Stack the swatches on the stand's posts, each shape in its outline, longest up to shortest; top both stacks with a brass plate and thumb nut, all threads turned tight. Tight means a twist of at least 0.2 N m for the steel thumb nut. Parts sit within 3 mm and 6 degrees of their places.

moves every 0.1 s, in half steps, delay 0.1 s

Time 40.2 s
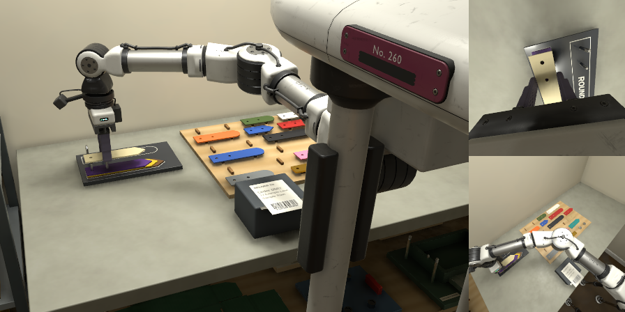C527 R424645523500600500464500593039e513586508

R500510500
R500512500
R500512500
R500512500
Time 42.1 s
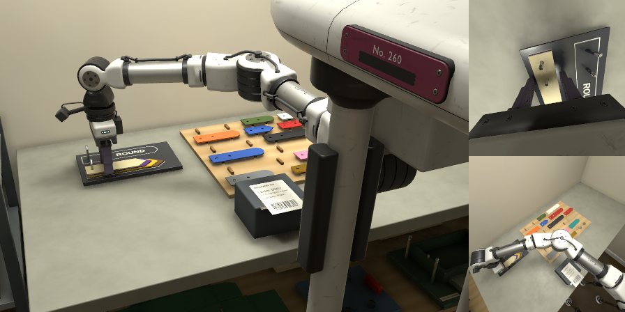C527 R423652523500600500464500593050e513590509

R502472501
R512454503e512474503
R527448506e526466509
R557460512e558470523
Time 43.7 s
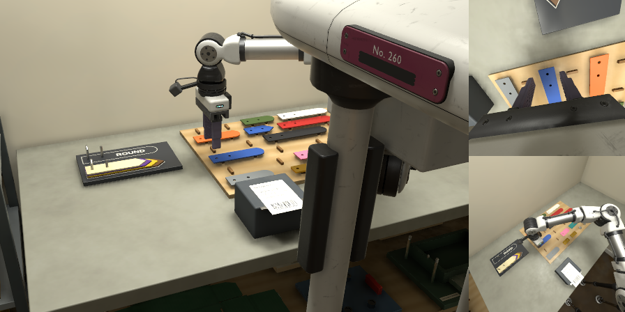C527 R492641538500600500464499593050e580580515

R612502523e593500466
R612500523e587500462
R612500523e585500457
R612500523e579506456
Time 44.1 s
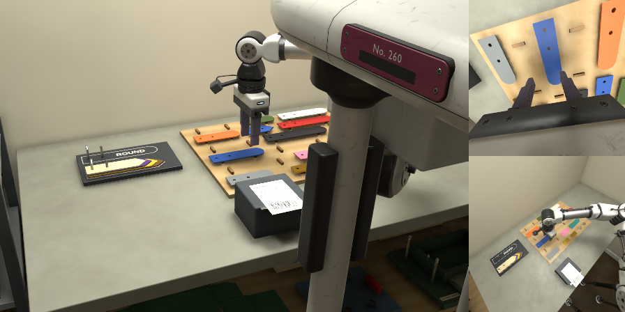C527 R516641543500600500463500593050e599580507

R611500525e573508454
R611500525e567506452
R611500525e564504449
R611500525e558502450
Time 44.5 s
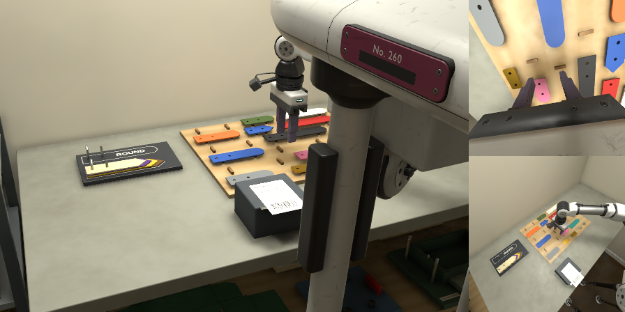C527 R539641548500600500463500593050e614582497

R611500525e551506452
R611500525e547502451
R610502523e542506454
R602506520500500500500e534508462
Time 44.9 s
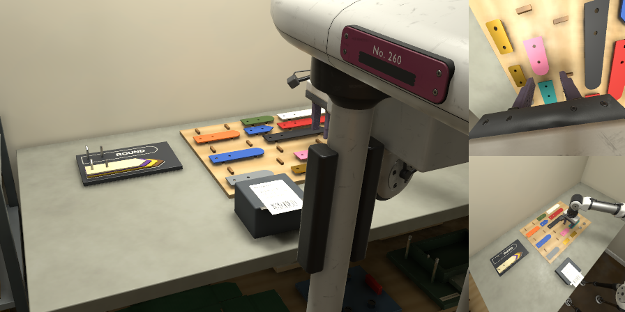C527 R562641553500600500463500593050e624583487

R590512519e528514468
R561518513e519512478
R533522507e509510490
R512514503
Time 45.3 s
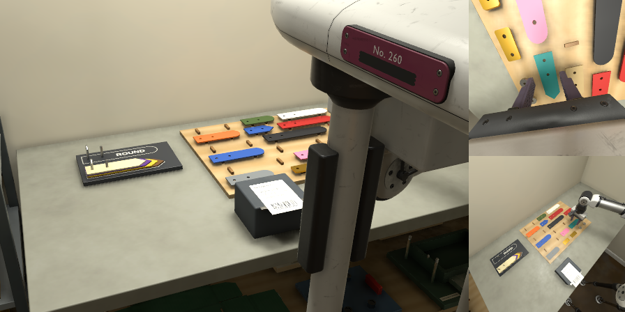C527 R576645556500600500463500593050e628585482

hold
hold
R499514502
R499526502
R499534502
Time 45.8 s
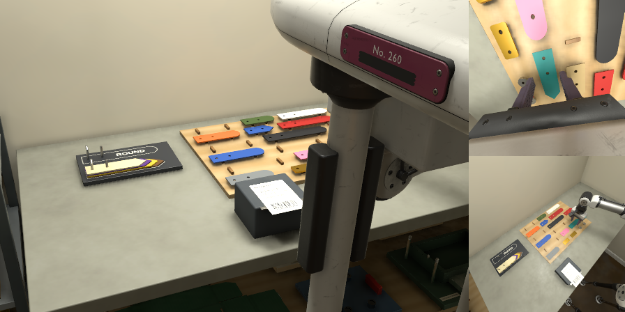C527 R577647556500600500463500593050e628587482

R499530502
R500522500
R500514500
hold
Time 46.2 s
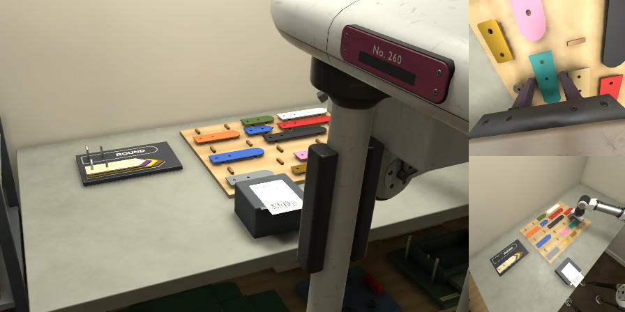C527 R576653556500600500463500593050e628590482

R500502500
R500500500500498500480
hold
hold
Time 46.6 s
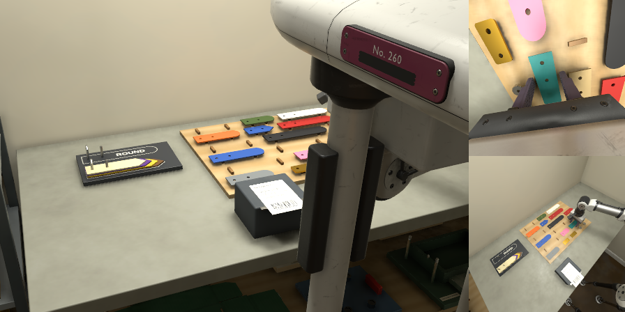C527 R577653556500600500463500593050e628590482

hold
hold
hold
R500498500
R500486500
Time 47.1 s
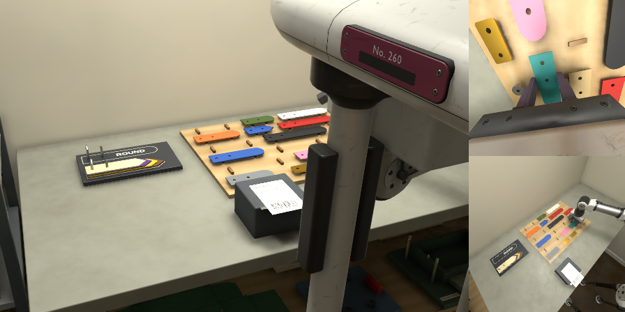C527 R576653556500600500462500593039e628590482

R498470499
R488452497e496470501
R473442494e490466507
R443456488e483470516
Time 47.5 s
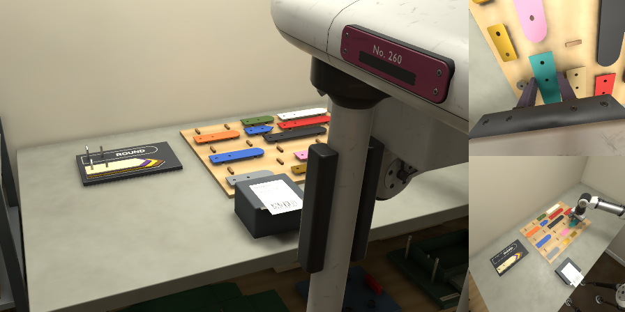C527 R574644556500600500462500593039e627585483

R414478480e472486532
R396494477e463490542
R389498475e461492543
R387500474e454492547
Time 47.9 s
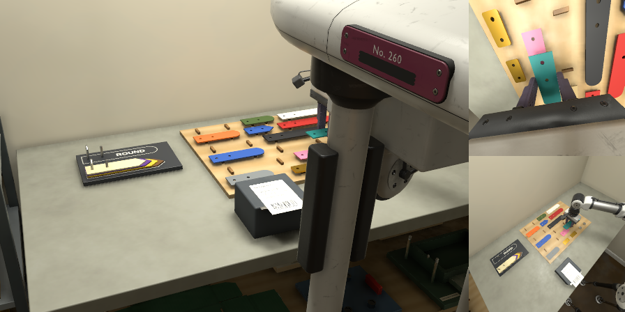C527 R554641551500600500462500593039e620582490

R386500476500502500500e446496551
R386500476e440494552
R387500474e436496551
R387500474e430494549
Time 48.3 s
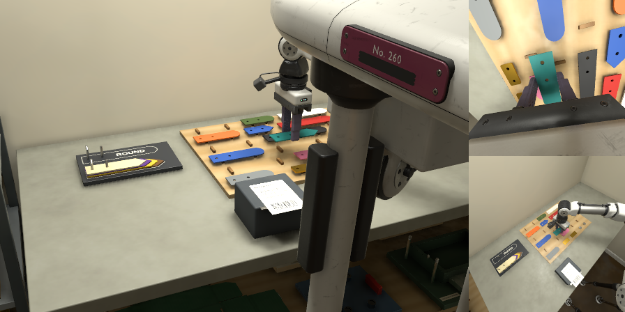C527 R530641546500600500463500593039e608581501

R386500476e426498548
R386500476e419496546
R387500474e415500543
R387500474e410500539
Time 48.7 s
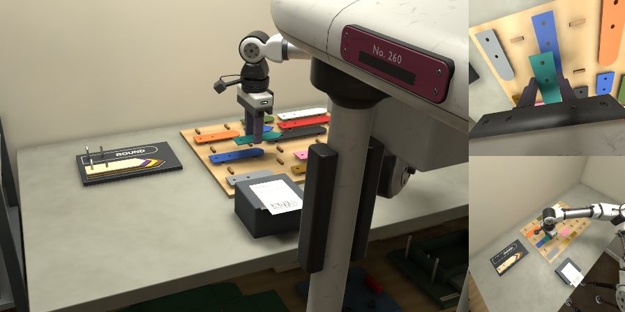C527 R506641541500600500463500593039e591580510

R386500476e407500534
R386500476e403500529
R387500474e398500523
R387500474e400502518
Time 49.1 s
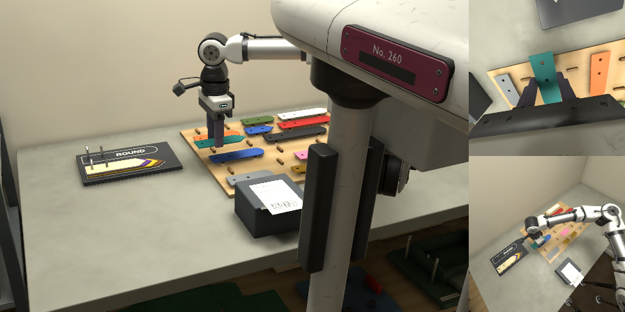C527 R483641536500600499463501593039e571580517

R386500476502500501500e395504512
R386500476e393504505
R386500476e390506498
R386500476e393504491
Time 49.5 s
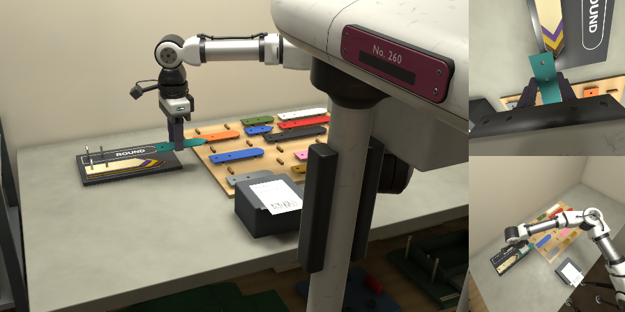C527 R459641531500600500463500593039e548581518

R387500474e392508484
R389500475e390508477
R392500478e394510470
R405502482e407508468
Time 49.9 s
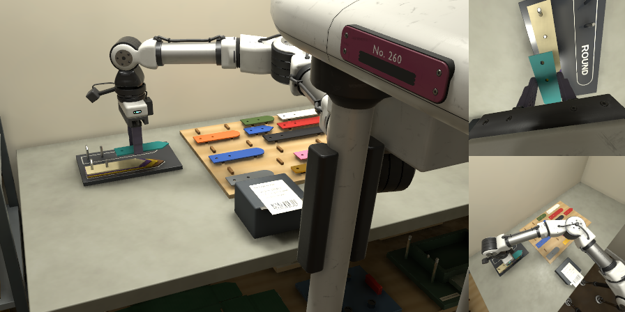C527 R436641526500600499463501593039e525583513

R425504485
R451506490
R471508494
R488506499
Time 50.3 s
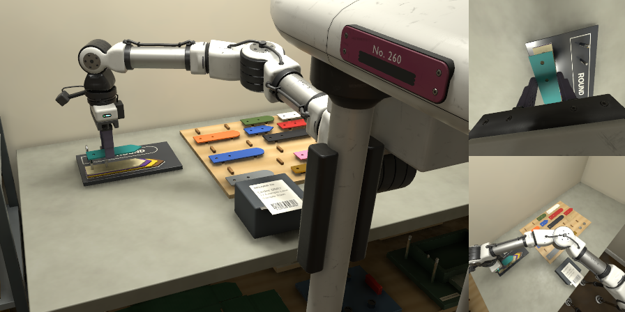C527 R424643523500600500463500593039e513585508

R496502501
R499500502500502500500
hold
hold
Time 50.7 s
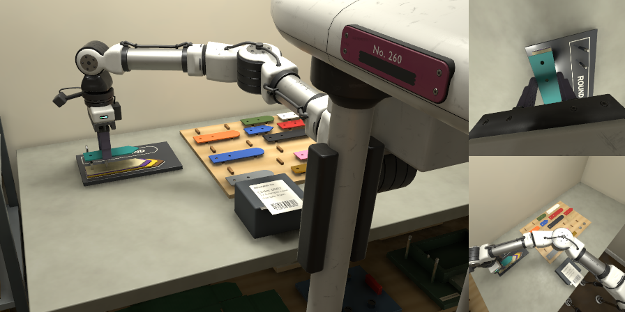C527 R424643523500600500464500593039e513585508

hold
R501504498
R501508498500498500500
R500510500
R500510500
R500512500
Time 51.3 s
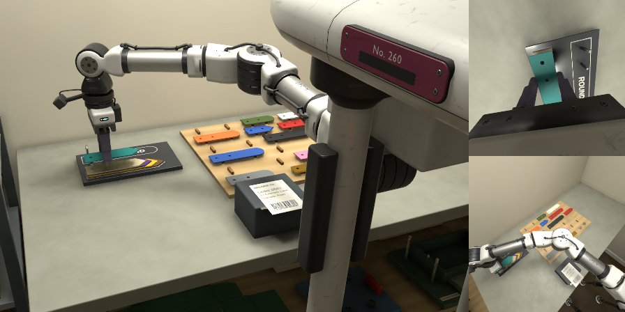C527 R424645523500600500463500593039e513586508

R500512500
R500512500
R500510500
R500510500
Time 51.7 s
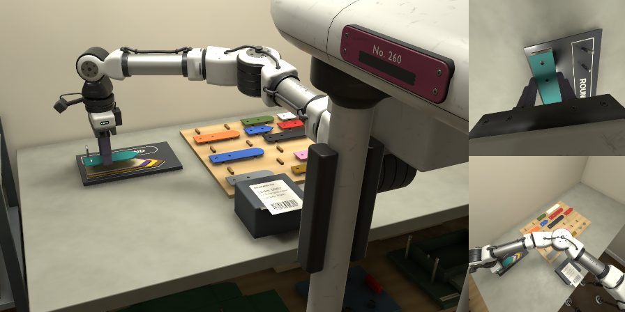C527 R424647523500600500463500593039e513588509

R500510500
R500512500
R500512500
R500512500
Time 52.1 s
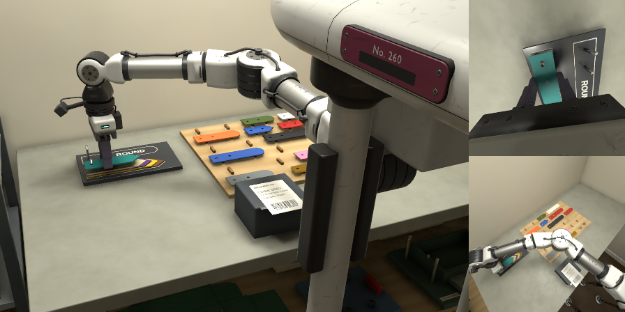C527 R424649523500600500463500593039e513589509

R500510500500500500511
R500506500
hold
hold
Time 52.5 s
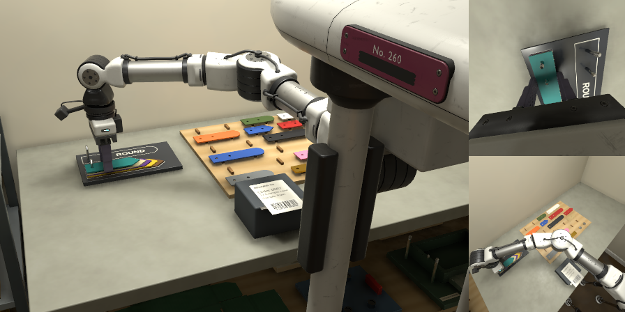C527 R423651523500600500463500593043e513590509

hold
hold
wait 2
R500488500e501484498
R504472501e504476499
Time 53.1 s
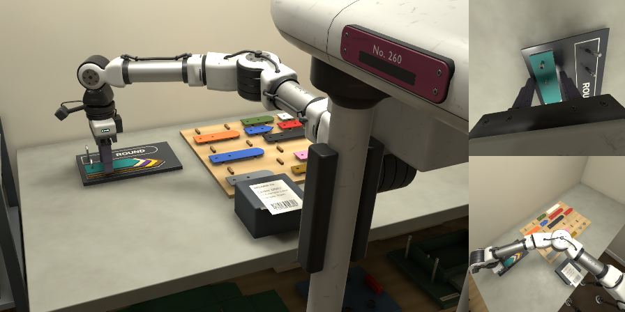C527 R424650523500600500463500593050e513589509

R515456506
R534452514
R563466528
R589484539
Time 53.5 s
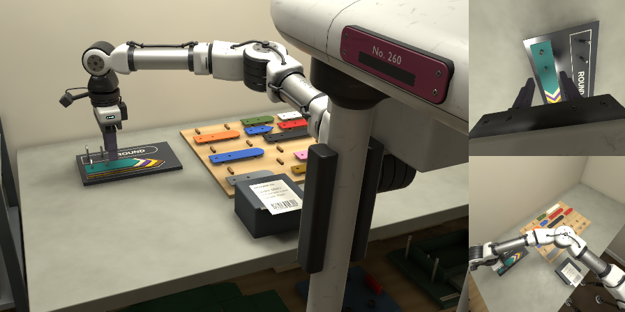C527 R430642526500600500463500593050e520584511

R604496546e601488532
R605500546e601488526
R605500546e600492520
R607500547e600494514
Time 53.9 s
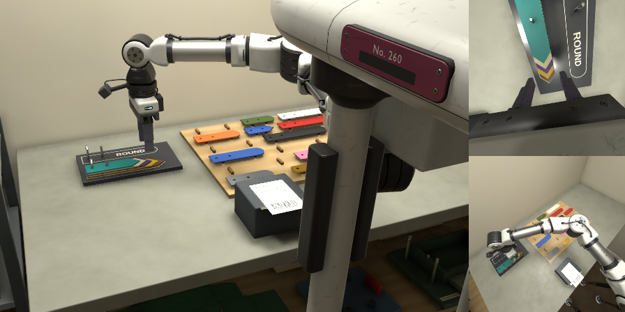C527 R452641535500600500463500593050e541582517

R607500547e595496508
R608500545e593498503
R606498544e594500497
R605500546e587498493
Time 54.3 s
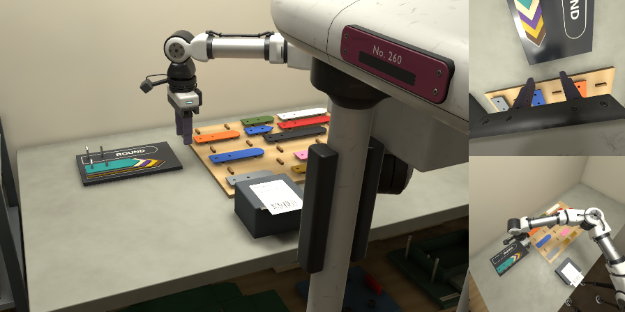C527 R474641545500600500463500593050e561582518

R605500546e582500490
R607500547e581500485
R607500547e578500482
R607500547e574500479
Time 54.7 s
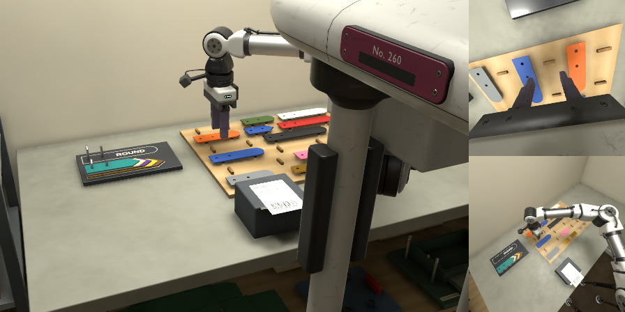C527 R497641555500600500463500593050e578582515

R605500546e569502478
R605500546e565506477
R605500546e558506477
R607500547e555504476
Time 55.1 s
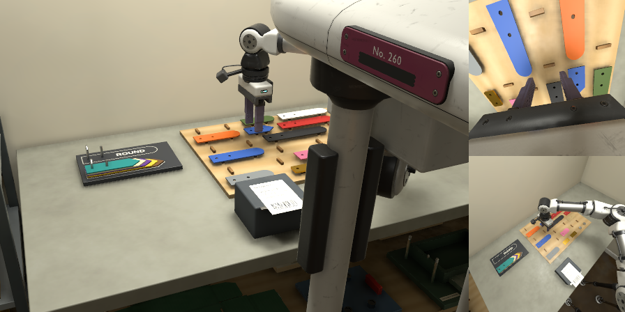C527 R519641564500600500463500593050e592583511

R607500547500500500500e548506478
R607500547e544504477
R605500546e537504479
R605500546e530504483
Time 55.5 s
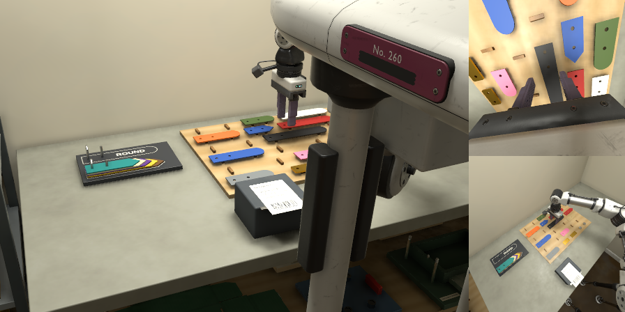C527 R541641574500600500463500593050e601584506

R605502546e525506486
R607502547e520506489
R607500547e515508492
R605500546e507506498
